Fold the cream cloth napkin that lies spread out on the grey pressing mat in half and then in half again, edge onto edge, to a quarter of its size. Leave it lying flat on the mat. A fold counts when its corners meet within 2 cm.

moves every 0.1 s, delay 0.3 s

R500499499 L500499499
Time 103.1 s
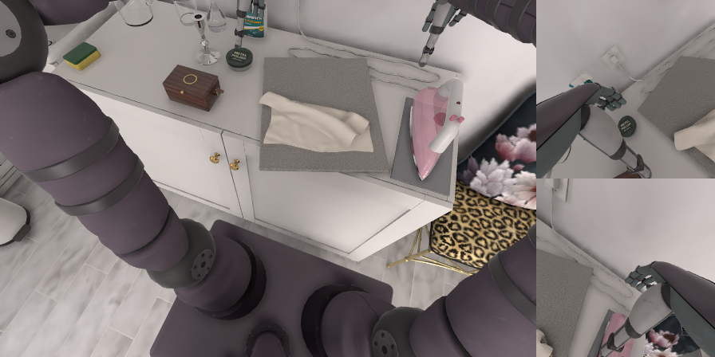C563 R592599388500600500536500593114t515476637i521609641m504609641r487610636l472611618e580536270 L488600405500600500464500407114t515524637i521391641m504391641r487390636l472389618e441531296

hold
Li501500500r500512501l500503502
Li502500500m501500500r501549491l498528508
Li502500500m502500500r502571464l501567494
Lr504559438l505575460
Li501500500r502528451l507546439
Ll504512454
Lr501501492l502497480
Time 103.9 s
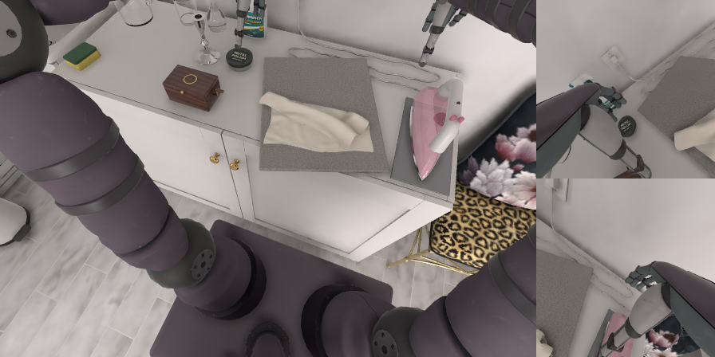C563 R592599388500600500536500593114t515476637i521609641m504609641r487610636l472611618e580536270 L488600405500600500464500407114t515525637i523391641m506391641r490463600l473457611e441531296

Lr500500494l501499495
hold
Ri501500500r500488501l500497502 Ll500500499
Ri502500500m501500500r501451491l498472508
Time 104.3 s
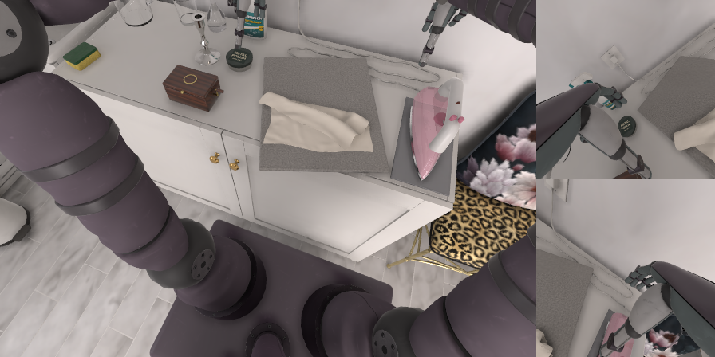C563 R592599388500600500536500593114t515476637i521609641m504609641r487610636l472611618e580536270 L488600405500600500464500407114t515525637i524391641m506391641r491468574l478469564e441531296

Ri502500500m502500500r502429464l501433494
Ri502500500m502500500r504441438l505425460
Rr502472451l507454439
Rl504488456
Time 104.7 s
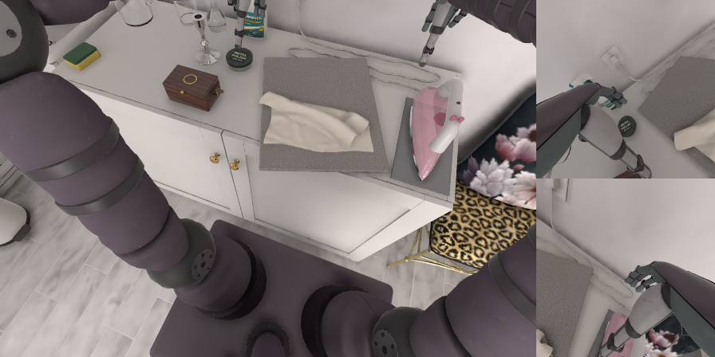C563 R592599388500600500536500593114t515475637i523609641m505609641r489560625l470577626e580536270 L488600405500600500464500407114t515525637i524391641m506391641r491468571l478469563e441531296

Rr501499492l502502480
Rt500501500i500499500m500499500r500500494l501502494 Lt500499500i500501500m500501500
R496501493500498500500t500511502i500488500m500488500 L502500492t500489502i500512500m500512500
R491503485500496500500t500513502 L506502481500499500500t500487502
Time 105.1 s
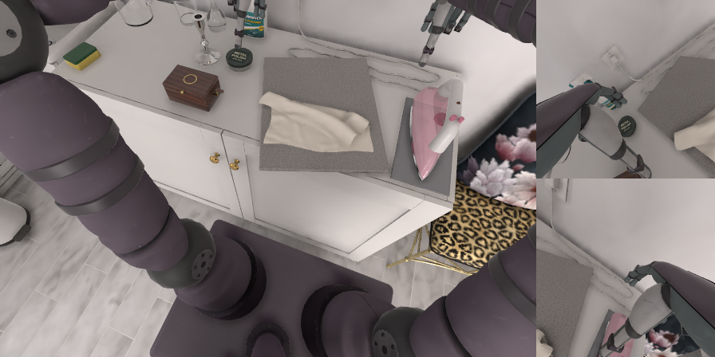C563 R592599388500600500536500593114t515475637i524609641m506609641r491532575l477531566e580536270 L488600405500600500464500407114t515525637i524391641m506391641r491468571l478469563e441531296

R483505475501493500500t500515502i500489500m500488500 L511504467501497500500t500485502i500511500m500512500
R477506467501490500500i500489500m500488500 L514505456501496500500i500512500m500512500
R473508461501488500500i500488500m500488500 L516507449501496500500i500512500m500512500
R472509459500487500500i500488500m500488500 L517508447500496500500i500512500m500512500
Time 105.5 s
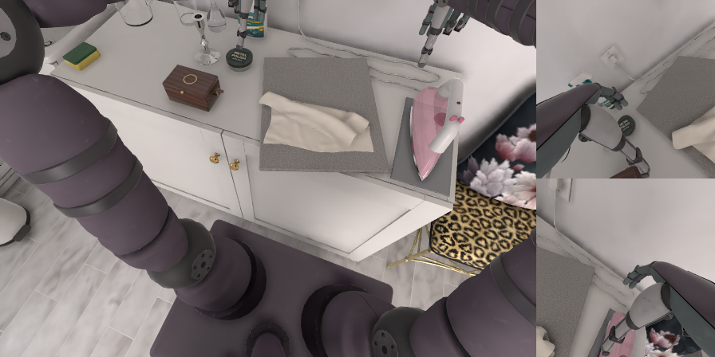C563 R589600384500600500532500595095t515487639i524597641m506597641r491532571l478532563e581534265 L490601399500600500465500406095t515513639i524403641m506403641r491468571l478469563e440530292

R471510459500487500500t500504498i500488500m500488500 L518509447500496500500t500496498i500512500m500512500
R471510460500487500500t500509499i500488500m500488500 L518508447500496500500t500491499i500512500m500512500
R473509463500488500500t500511500i500488500m500488500 L516508451500496499500t500489500i500512500m501512500
R478507468500490500500t500511500i500487500m500488500 L514506458500496499500t500489500i500512500m501512500
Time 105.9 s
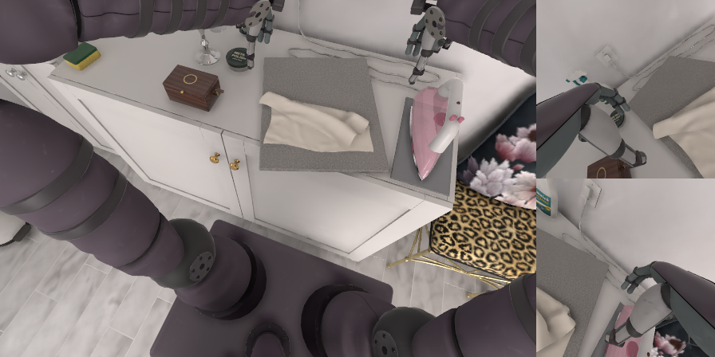C563 R580603372500600501519499598076t515493640i524584641m506584641r491532571l478532563e581530252 L495603383500600501469501405076t515507640i524416641m506416641r491468571l478469563e434529281

R483506475500492501500t500510500i500489500m500489500 L510505468500497500500t500490500i500511500m500511500
R487504482500495501500t500509500i500494500m500495500 L508503476t500491500i500506500m500505500
R492502489500497500500t500508500i500497500m500496500 L504502485500499500500t500491500i500504500m500504500
R496501494t500508500 Lt500492500
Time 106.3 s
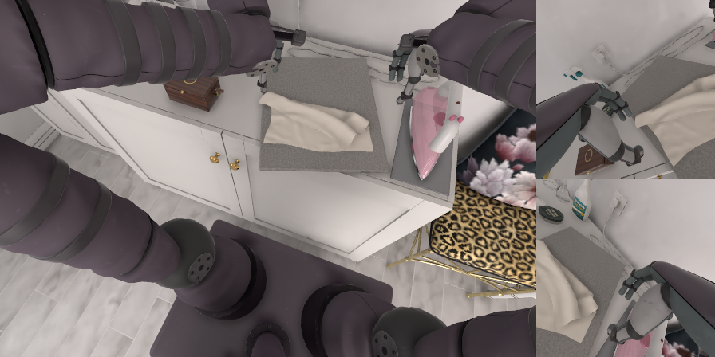C563 R570606358500600502504498600043t515508640i524566641m506566641r491532571l478532563e580529242 L501606366500600502475502403043t515492640i524434641m507434641r491468571l478469563e430530273

Rt500509500 L500500497t500492500i500501500
Rt500507498i499495498m500495498r500501498l500500499 Lt500494499i499504499m500504499r500500498l500500499
Rt500503500i500499500m501500500r500500499l500499500 Lt500497500i500500499m499500500r500500499l500500499
Ri500501500m500501500 Li500499500m500499500l500499500
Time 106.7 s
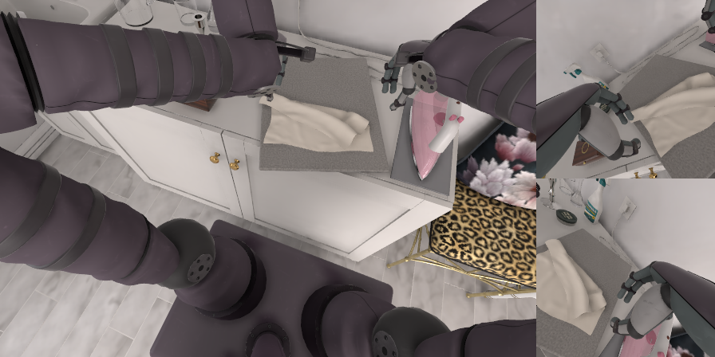C563 R568607356500600502501498600031t515517640i524563641m506563641r491532571l478532563e580529239 L502607362500600502476502403030t515483640i524438641m507438641r491468571l478469563e430531271

Rr500500501 Lr500500501l500500501
Ri500501500
R500498499l500501500 L500499499
R499498498
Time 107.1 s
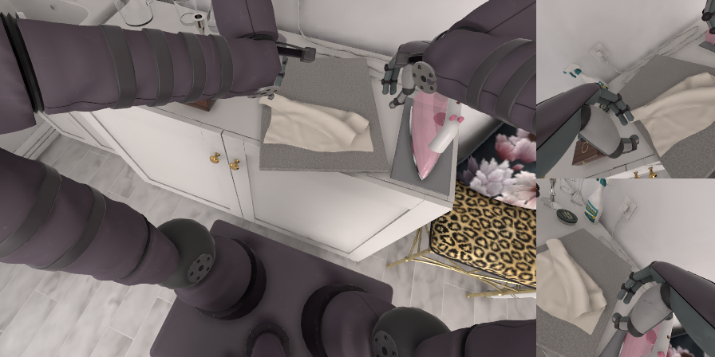C563 R568607356500600501501499600026t515521640i524563640m506562640r491532570l478531563e580529239 L502607362500600501476502403027t515479640i524438641m507438641r491468570l478468563e430531271

hold
L500499498
hold
hold
R500500499
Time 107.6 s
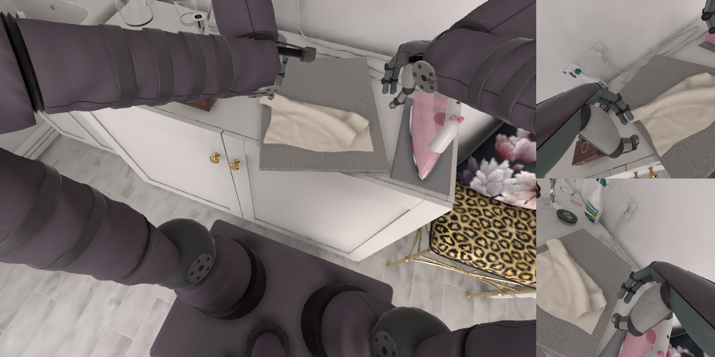C563 R568607355500600501501499600026t515521640i524562640m506562640r491532570l478532563e580529239 L502607362500600501476502403027t515479640i524438641m507438641r491468570l478468563e430531271

R500504499e500505501 L500503499e500504501
R500511499e500512501 L500510499e500511501
R500519499e500519501 L500519499e501519501
R500526500e500523502 L500526499e501523501
R500528499e500525502 L500529499e501524502
R500527499e500525501 L500527499e501524501
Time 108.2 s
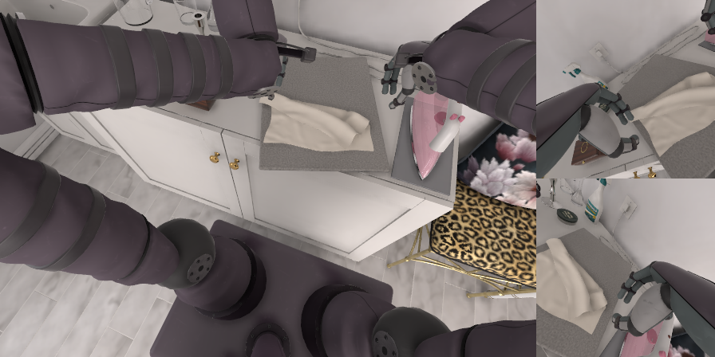C563 R570610357500600501502499600026t515521640i524562640m506562640r491532570l478532563e581531241 L504610364500600501475501403027t515479640i524438641m507438641r491468570l478468563e430533274

R500525499e500525501 L500526499e501524501
R500524499e500525501 L500524499e501524500
R500523499e500525500 L499523499e500524500
R500523499e500524500 L499523499e500524500
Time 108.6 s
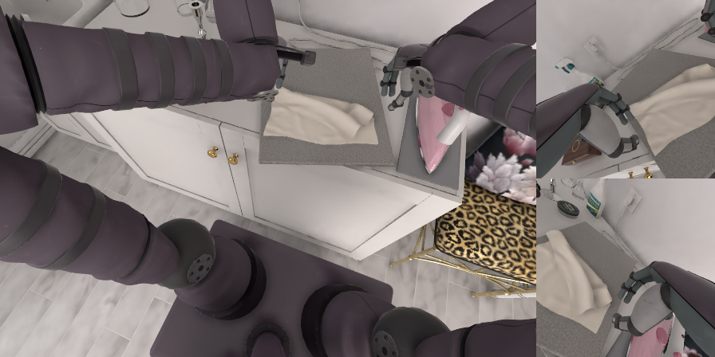C563 R569611357500600501501499600026t515521640i524562640m506562640r491532570l478532563e580531241 L503611363500600501475501403027t515479640i524438641m507438641r491468570l478468563e430533273

R500522499e500524500 L499523499e500524500
R499522499e500524500 L500522499e500524501
R499521499e500524500 L500521500e500524500
R500518499e500524499 L500518500e500524500
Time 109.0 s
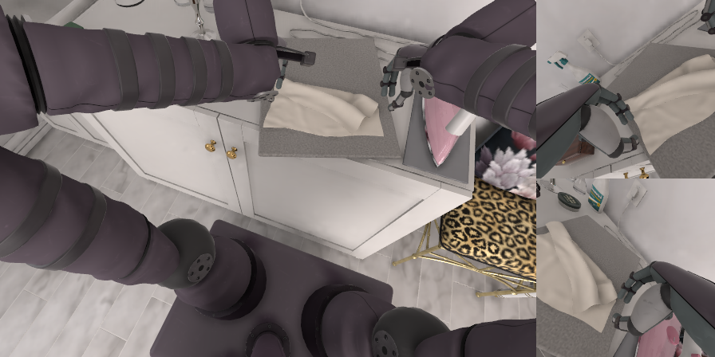C563 R568613357500600501501499600026t515521640i524562640m506562640r491532570l478532563e581532241 L502612363500600501476501403027t515479640i524438641m507438641r491468570l478468563e430534272

R500511499e500518499 L500511499e499519499
hold
hold
hold
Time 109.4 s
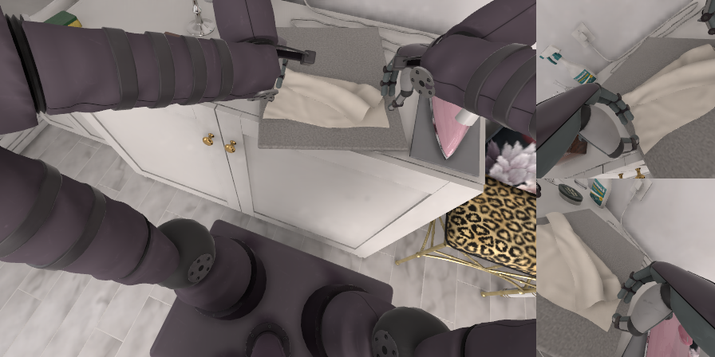C563 R568611355500600501500499600026t515521640i524562640m506562640r491532570l478532563e581532239 L502611361500600501476501403027t515479640i524438641m507438641r491468570l478468563e430534270

hold
hold
R500502499 L499503499
R501515495500506500500 L498515495
R501527491500510500500 L498528492
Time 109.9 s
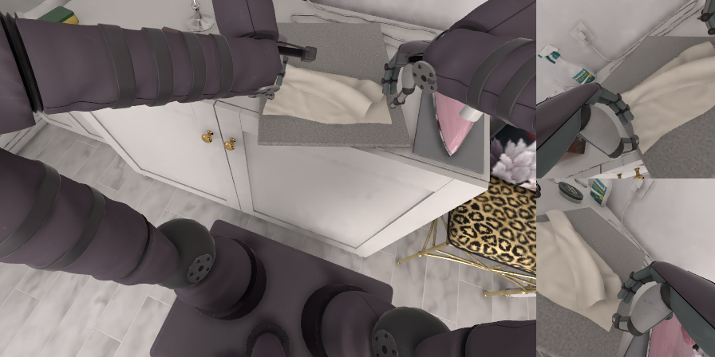C562 R570605359500600501501499600026t515521640i524562640m506562640r491532570l478532563e583527242 L505605365500600501476502403027t515479640i524438641m507438641r491468570l478468563e432529275

R500528494500509500500 L499529495
R499521500 L500522500
R500514503 L501514504
R500509503 L501509503
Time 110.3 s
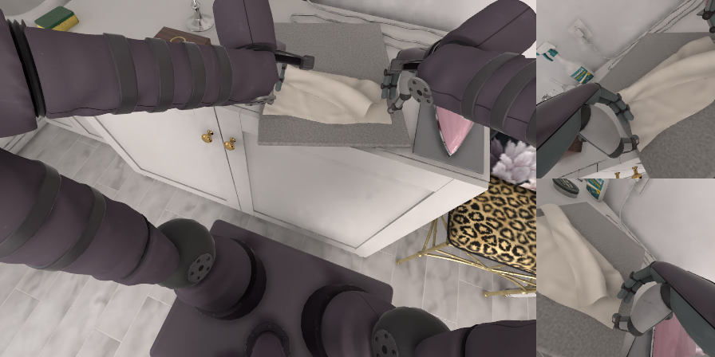C562 R571613357500600501510499600026t515521640i524562640m506562640r491532570l478532563e583527243 L504613363500600501476502403027t515479640i524438641m507438641r491468570l478468563e432529275

R500505501 L500505501
Rt500501500 Lt500499500
Rt500502500
Lt500498500
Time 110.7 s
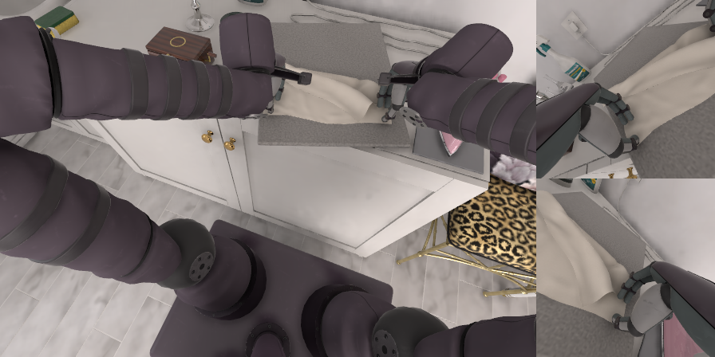C562 R571616358500600501511498599027t515520640i524562640m506562640r491532570l478532563e583527245 L505616365501600502476502403027t515480640i523438641m507438640r491468570l478468563e434528277

hold
Rt500506500i500496500m500495500 Lt500494500i500505500m500505500
L500504500
Rt500501500i500496500m500495500 L499505500t500499500i500505500m500505500
R501505500501500500500t501505499i500499500m500499500 Lt500494499i500501499m500502499l500500499
Rt501513497i499495498m500496498r500500497l500500497 L499505500501501500500t501486497i499505498m499505498r500499497l500499497
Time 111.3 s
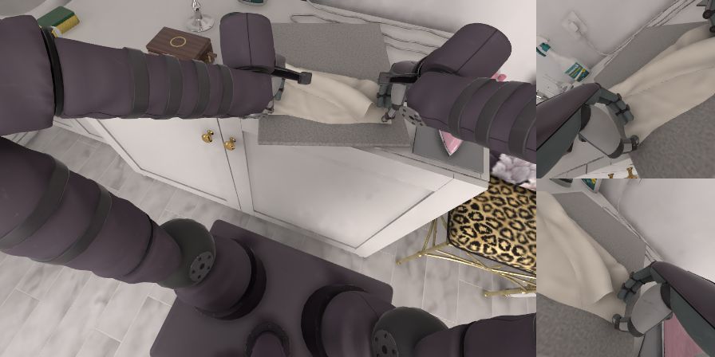C562 R571616358500600501511499599025t514520640i524560640m506560640r491532570l478532563e583527246 L505616365501600501476502403024t515479640i524440641m507440641r491468570l478468563e434528278

R501505500502500500500t502522495i499492497m500493496r500500496 L499505500502501500500t502478495i499508497m499508496r500500496l500500497
Rt502523494i498492497m500492496l500500497 Lt502477494i499508497r500500496l500500497
R501504500502500500500t502517496i499494498m500494498r500501496l500500497 L500504501502500500500t502484496i499506498m500506498r500499496l500500497
Ri499496499m500496499 Lt500493499i499504500r500499496l500499497
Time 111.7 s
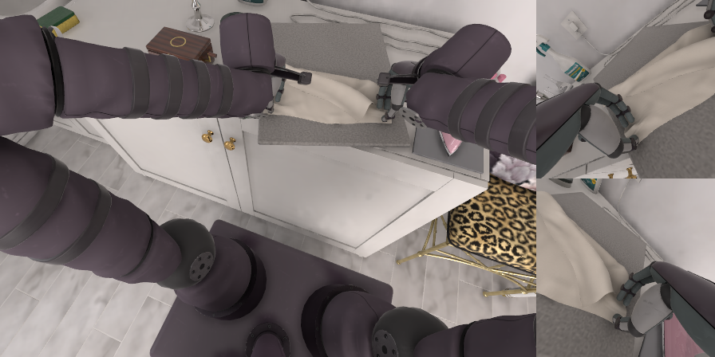C562 R571616358500600502511498599016t514524639i523556639m506555639r491532569l478532561e583528245 L505616365501600502475502403015t515475639i523445639m506446639r491468569l478468561e434528277

R501502499t501505499i500497500m500497500r500501497l500501497 Lt500497500i500502501m500502501l500499497
Rt501503500i500497500r500501497l500501497 Lt500499501m500501501r500499497l500499497
Rt500500501i500499501m500499501r500501497l500501497 Lt500501501i500501501r500499497l500499497
Rt500500501i500499501r500501497l500501497 Li500501501r500499497l500499497
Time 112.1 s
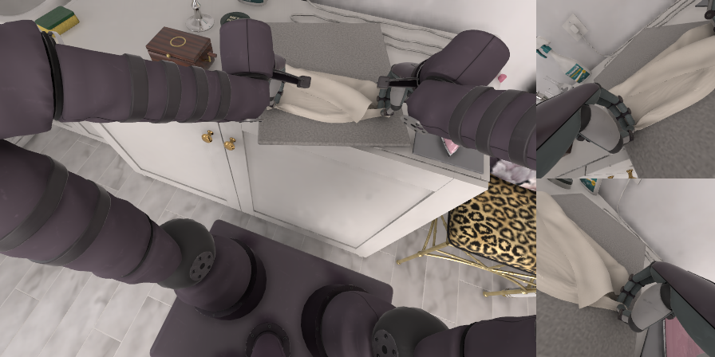C562 R571616358500600504511496599000t516538636i522551638m506550638r491534564l478532557e583527245 L505617365501600504475504403000t516462637i522450638m506450638r491467563l478467557e434528277

Rt500501500i500498500m500498500r500501497 Lt500498500i500502500m500502500r500499497
Rt500502500m500497500r500501497l499501498 L499504499t500497500l499499498
Rt500503500i500498500r500501498l499501499 Lm500503499r500498498l499499499
Ri500497500r500501499l499501499 Lt500496499i500503500l499498499
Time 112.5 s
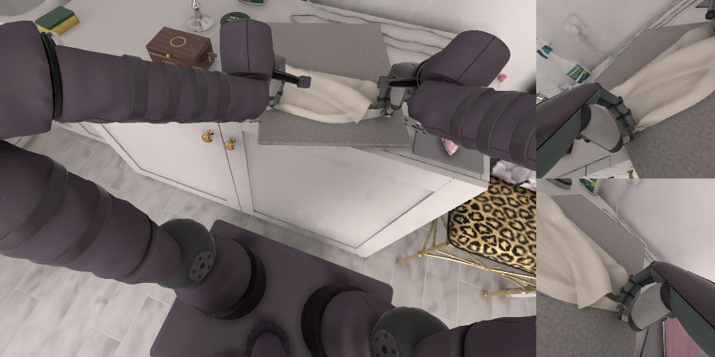C562 R571616359500600504511496599000t516537637i523550639m506550639r491535560l478534553e583527244 L505617365501600504475504403000t516463637i523451639m506451639r491465559l478466553e434528277

Rm500497499l500501499 Lm500503499
Rt500504499m500496499
Rt500505499i499496499 Lt500495499m500503499
R500503499 L499504498i499503499
R500499500500500500500 L499499499500499500500
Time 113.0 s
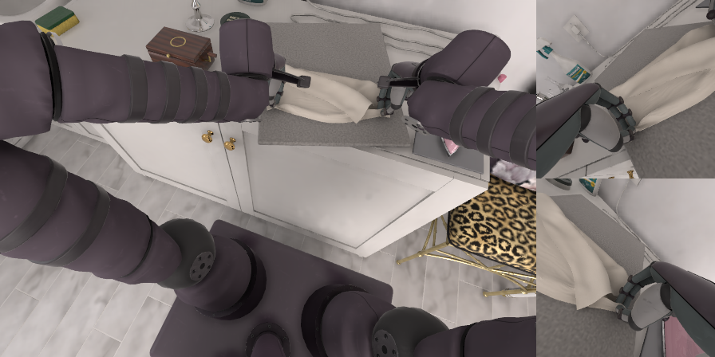C562 R571616359500600504511496599000t516537638i523549640m507549640r491536558l477535552e583527244 L505616365501600504475504403000t516463638i523451639m506452639r491464557l477464552e434528277

R501492501501500500500 L499493501501499500500m500503499
R501480505503500499500m499496498 L500481505503498500500
R501467509505499499500t500506498 L500468509505498499500i499504499m500503499
R500455516507499499500 L501456514507498499500m500503499
R501449522508499500500 L501449519508497499500t500494499
R501447529509499500500i500496499 L502447526509497499500t500493498
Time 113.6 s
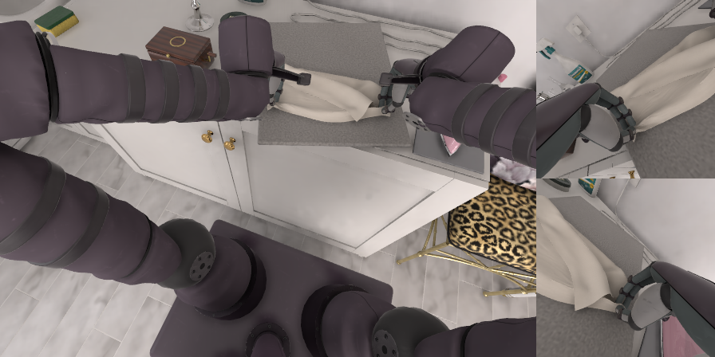C562 R571610360501600507511493599000t516536638i523549640m506548639r491536558l477535552e583527242 L505611367501600507477507403000t516463638i523451640m506452639r491464557l477464552e433529275

R502449534509498499500 L501448531509496499500i500504498m500504498
R502452539509498499500 L501451535509496499500i499505498
R502454542509499499500 L502454538509496499500i499505498
R503457544509499500500t501507498i499496498 L503456540509496499500t500493498
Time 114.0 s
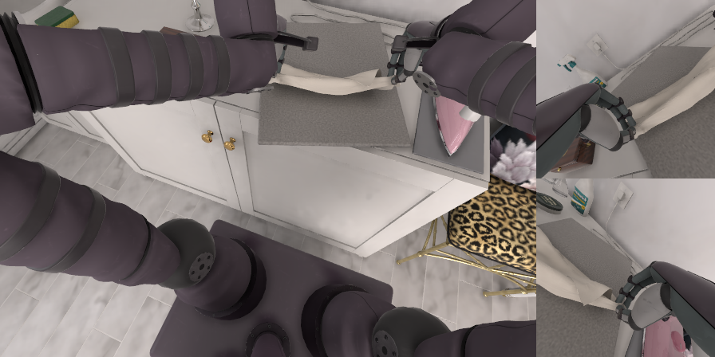C562 R571594369501599516509484598000t515536638i523549640m506548639r491536558l477535552e583527244 L505595375502599516480516403000t516463639i523451640m506453640r491464557l477464552e433529275

R503458545509499499500 L503457541509496499500
R504460546510498499500 L503458542510497499500
R503460546510498499500m500496499 L502458543510497499500
R503461547510499500500 L501460544510496499500
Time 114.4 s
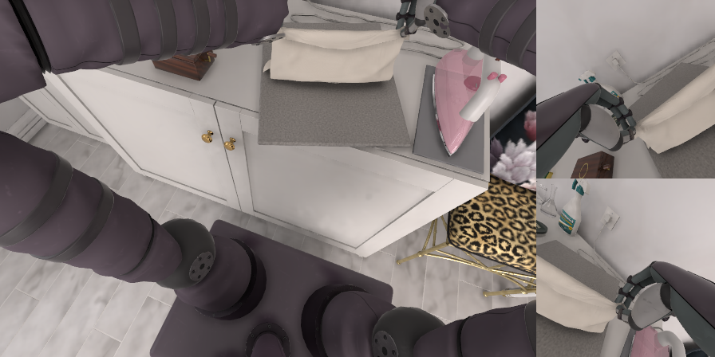C562 R572578385501596527507473596000t515537638i524548640m506548639r491536558l477535552e582528254 L506578390502596527486527405000t516463639i523452640m507453640r491464557l477464552e437528281

R503461548510499500500 L502461545510496498500
R503463549510499499500 L502463546510496498500
R503464550510499499500 L502464547510497498500
R502466551510499499500 L502466549509497499500
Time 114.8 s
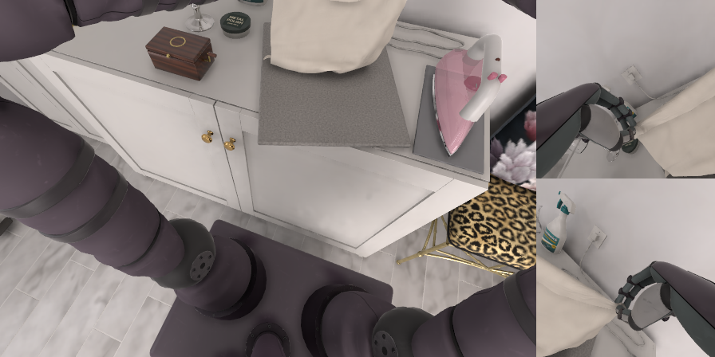C562 R573563403501593538505462593000t515536638i524548640m506547640r491536558l477535552e581532268 L507563406502593538490538408000t516463639i523452640m507453640r491464557l477464552e441527291

R502468551509499499500 L502468549509496499500
R501473545509499499500 L501474543508496499500
R502479535507499500500 L501479534507497499500
R502486520 L500487519505499499500
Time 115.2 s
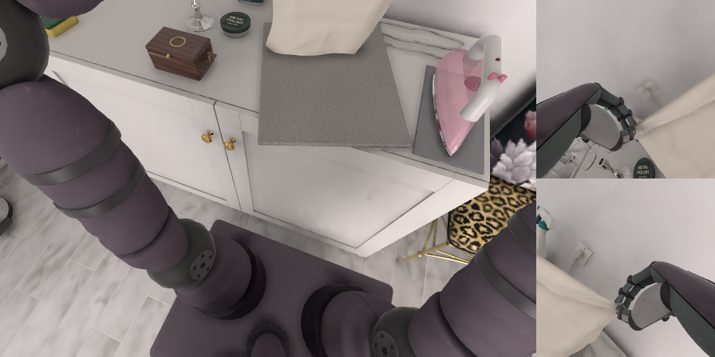C562 R574550423502588548503452588000t515536638i524548640m506547640r491536558l477535552e578540286 L508550425502588548495548412000t516463639i523452640m507453640r491464557l477464552e448529303

R501492508503500500500 L500493508
hold
hold
hold
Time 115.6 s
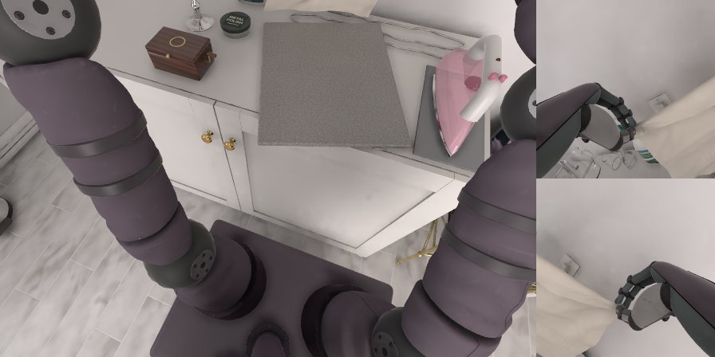C562 R575543435501584554502446584000t515536638i524548640m506547640r491536558l477535552e573547297 L508543436502584554498554416000t516463639i523452640m507453640r491464557l477464552e452531308

hold
hold
hold
hold
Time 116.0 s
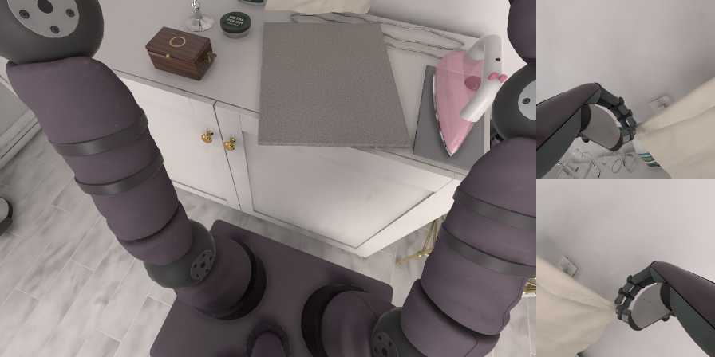C562 R575543435502584554502446584000t515536638i524548640m506547640r491536558l477535552e574547297 L508543437502584554498554416000t516463639i523452640m507453640r491464557l477464552e452531309

hold
hold
hold
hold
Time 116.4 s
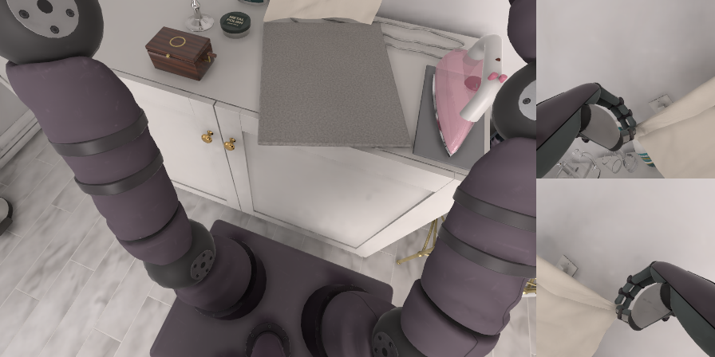C562 R575543435502584554502446584000t515536638i524548640m506547640r491536558l477535552e574547297 L508543437502584554498554416000t516463639i523452640m507453640r491464557l477464552e452531309

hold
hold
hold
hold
